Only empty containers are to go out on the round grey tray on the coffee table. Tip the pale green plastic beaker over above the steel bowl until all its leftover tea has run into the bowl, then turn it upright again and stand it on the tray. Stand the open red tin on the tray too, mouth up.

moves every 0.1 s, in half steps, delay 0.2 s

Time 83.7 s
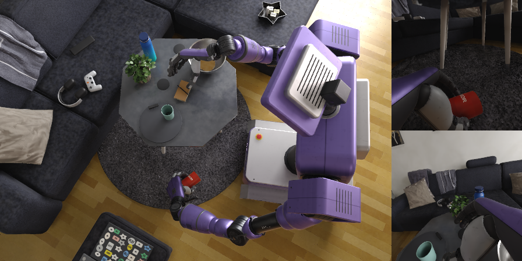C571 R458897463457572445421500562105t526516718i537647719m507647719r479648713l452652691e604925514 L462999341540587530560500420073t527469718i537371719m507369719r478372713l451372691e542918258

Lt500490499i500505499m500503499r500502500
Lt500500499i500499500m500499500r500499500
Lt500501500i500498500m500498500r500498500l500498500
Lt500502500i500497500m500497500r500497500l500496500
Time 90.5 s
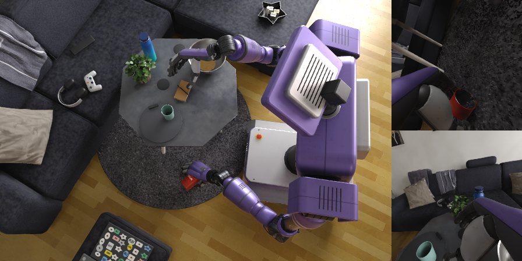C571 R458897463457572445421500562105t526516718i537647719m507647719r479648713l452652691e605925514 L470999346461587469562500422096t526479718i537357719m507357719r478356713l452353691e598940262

hold
hold
hold
hold
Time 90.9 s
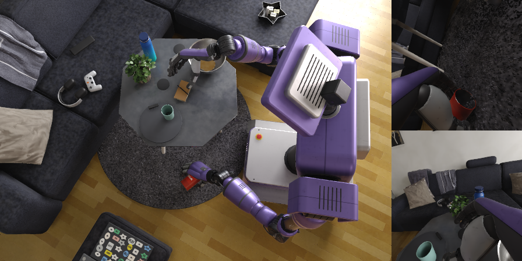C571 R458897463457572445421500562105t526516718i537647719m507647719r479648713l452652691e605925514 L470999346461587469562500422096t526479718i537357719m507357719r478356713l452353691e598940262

hold
hold
hold
hold
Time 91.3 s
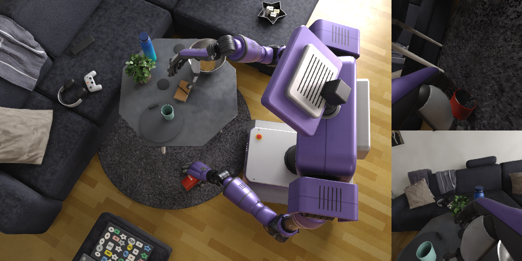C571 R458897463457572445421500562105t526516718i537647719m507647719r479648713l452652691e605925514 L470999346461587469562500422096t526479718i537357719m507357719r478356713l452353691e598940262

hold
hold
hold
hold
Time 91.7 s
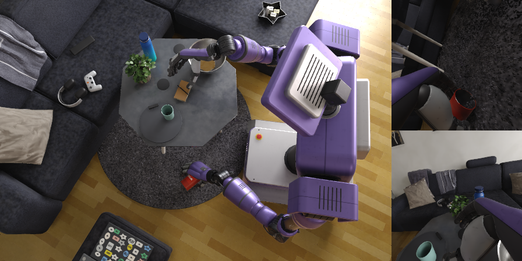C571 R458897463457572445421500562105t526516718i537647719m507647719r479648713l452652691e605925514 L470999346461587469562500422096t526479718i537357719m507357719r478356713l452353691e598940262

hold
hold
hold
hold
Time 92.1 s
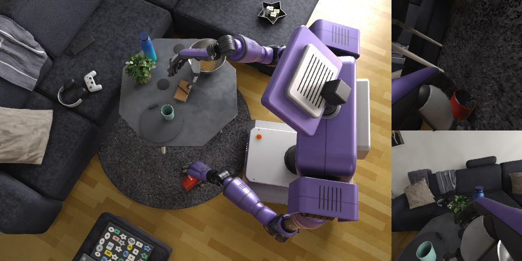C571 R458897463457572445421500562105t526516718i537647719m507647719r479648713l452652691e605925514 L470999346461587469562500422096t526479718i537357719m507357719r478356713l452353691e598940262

L500500500t500499500i500501500m500501500r500501500
L499504502t500497500r500503500l500503500
L499508502t500490499i500505500m500503499
Lt500496500i500502500m500501500
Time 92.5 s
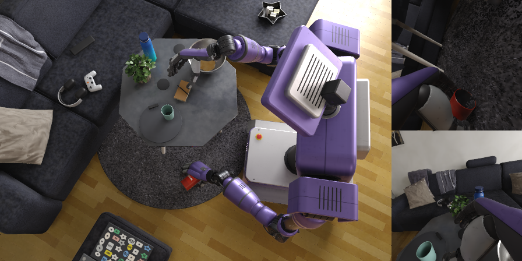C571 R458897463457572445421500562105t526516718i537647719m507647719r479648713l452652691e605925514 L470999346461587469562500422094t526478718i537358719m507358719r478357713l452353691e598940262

L501500503t500490500i500506500m500504500
Lt500505500i500499500m500501500
Lt500502500i500503500m500504500r500504500l500504500
Li500505500m500505500r500505500
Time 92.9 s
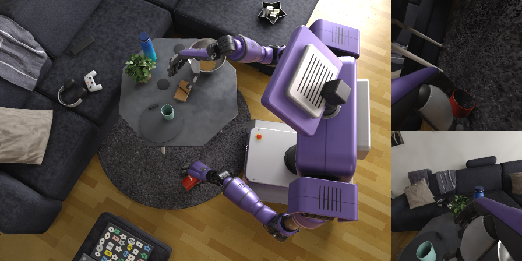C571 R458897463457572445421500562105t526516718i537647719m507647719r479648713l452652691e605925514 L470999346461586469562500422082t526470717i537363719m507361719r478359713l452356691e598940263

Lt500501500i500505500r500505500l500504500
Li500505500m500505500r500505500l500505500
L500498500i500505500m500505500r500506500
Li500505500m500505500r500506500l500505500
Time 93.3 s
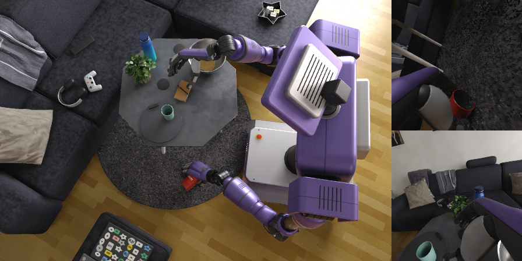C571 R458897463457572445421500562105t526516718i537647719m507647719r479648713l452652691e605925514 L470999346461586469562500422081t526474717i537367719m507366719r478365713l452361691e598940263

Li500505500m500499500r500506500l500505500
Lt500494500i500501500m499500500l500506500
Lt501484499i500504499m500503499
Lt502476497i500508498m500506498
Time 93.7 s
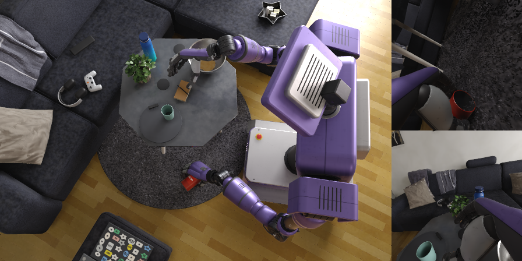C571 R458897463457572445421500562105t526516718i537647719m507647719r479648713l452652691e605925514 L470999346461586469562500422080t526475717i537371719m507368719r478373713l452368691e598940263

Lt502477497i500511498
Lt501477497i500514498m500509499r500502500l500502500
Lt501478497
hold
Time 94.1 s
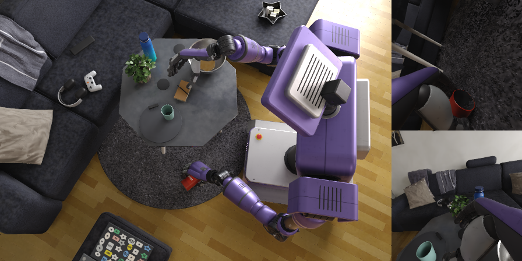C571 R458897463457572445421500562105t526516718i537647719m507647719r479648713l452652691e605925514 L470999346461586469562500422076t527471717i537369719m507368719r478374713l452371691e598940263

Li499514498
hold
hold
hold
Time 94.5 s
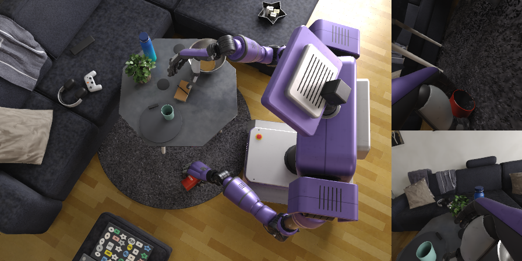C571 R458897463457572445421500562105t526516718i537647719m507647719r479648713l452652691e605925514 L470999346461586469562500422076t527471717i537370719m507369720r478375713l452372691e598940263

L498486499503498499500
L496472501505498498500
L489452500510496497500
L486432497515492495500
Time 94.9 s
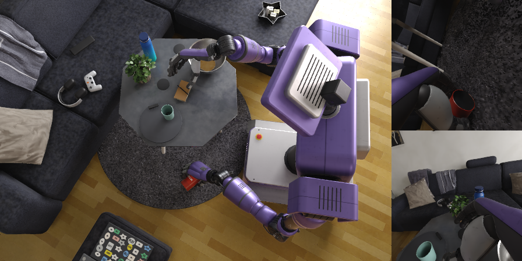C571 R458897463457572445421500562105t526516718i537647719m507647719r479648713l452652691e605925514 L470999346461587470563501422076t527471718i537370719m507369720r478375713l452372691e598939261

L481410495518488492500
L476398496520488490500
L474392495523488489500e469486457
L475392493523486489500e469486461
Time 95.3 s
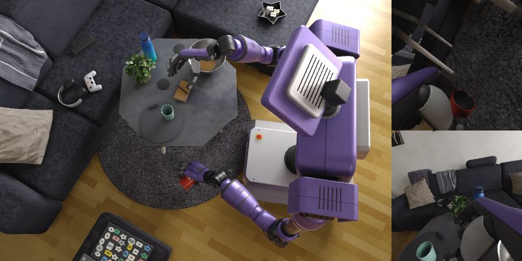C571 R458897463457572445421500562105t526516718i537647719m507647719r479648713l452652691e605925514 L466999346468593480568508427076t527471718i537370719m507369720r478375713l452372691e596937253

L477390494523486489500
L477392494522486491500
L475392493522486491500
L475392493521486489500
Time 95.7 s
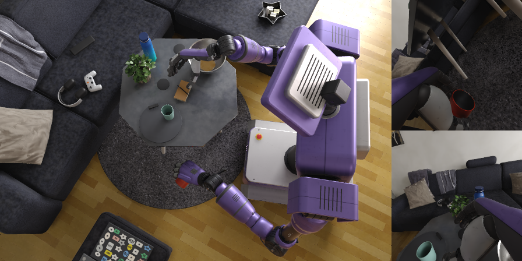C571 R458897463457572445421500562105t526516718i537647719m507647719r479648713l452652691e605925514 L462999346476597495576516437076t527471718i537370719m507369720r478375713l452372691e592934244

L475390493521488489500
L477392494522488491500
L477394492522486491500
L477394492523486489500
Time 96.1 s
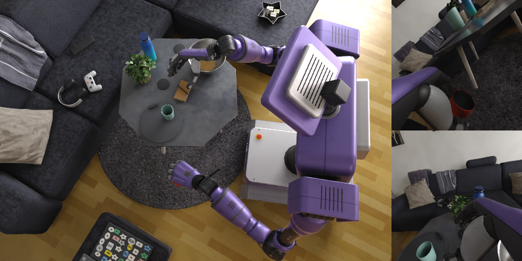C571 R458897463457572445421500562105t526516718i537647719m507647719r479648713l452652691e605925514 L457984345484598511583520447076t527471718i537370719m507369720r478375713l452372691e587932239

L476392491523488489500t500478497
L476392491522488491500
L476394491522486491500
L477394494523486489500
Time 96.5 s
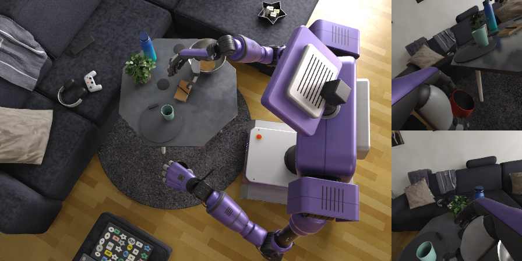C571 R458897463457572445421500562105t526516718i537647719m507647719r479648713l452652691e605925514 L452961345489595528589522460076t526471718i537370719m507369720r478375713l452372691e583930238

L475394497523486489500
L475396504525486490500
L473400516527486491500
L469404527528486489500
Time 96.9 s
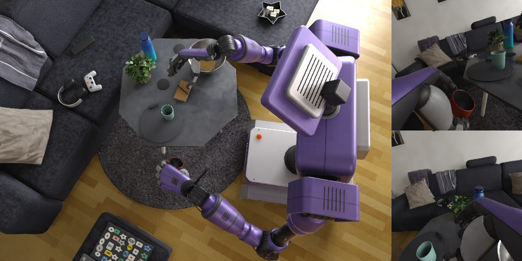C571 R458897463457572445421500562105t526516718i537647719m507647719r479648713l452652691e605925514 L447938345493589545594521474076t526471718i537370719m507369720r478375713l452372691e577930241

L466412541528484489500
L464422553528484489500
L465436568527484491500
L464448581526484492500e466502571
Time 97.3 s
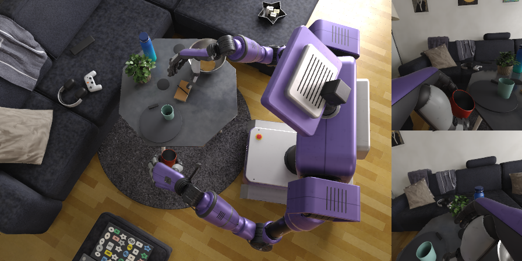C571 R458897463457572445421500562105t526516718i537647719m507647719r479648713l452652691e605925514 L440919355495578563598515489076t526471718i537370719m507369720r478375713l452372691e568931254

L466466588524484492500e468496548
L467476592524486494500e465488526
L469488597523488496500e465486515
L472496596520486497500e468488523
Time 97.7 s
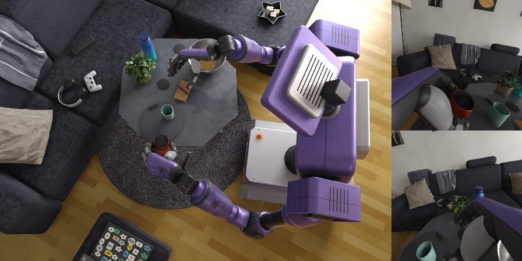C571 R458897463457572445421500562105t526516718i537647719m507647719r479648713l452652691e605925514 L431910375494565576600508501076t526471718i537370719m507369720r478375713l452372691e559929265

L473508597520486497500e471488521
L475516593518488496500e470486512
L482540568514490497500e483492507
L489556543509492499500e508506513
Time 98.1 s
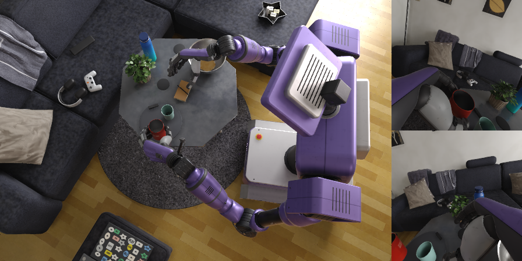C571 R458897463457572445421500562105t526516718i537647719m507647719r479648713l452652691e605925514 L424911397492554584600501509076t526471718i537370719m507369720r478375713l452372691e551926268

L497554520506494500500
L502538507
L503528499
L503522499
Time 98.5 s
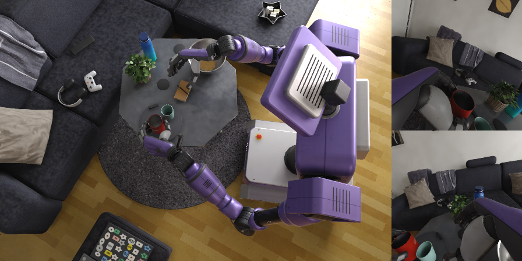C571 R458897463457572445421500562105t526516718i537647719m507647719r478648713l452652691e604925514 L422921403490550586599500512076t526471718i537370719m507369720r478375713l452372691e553927270

L502516501
L503510499
hold
hold
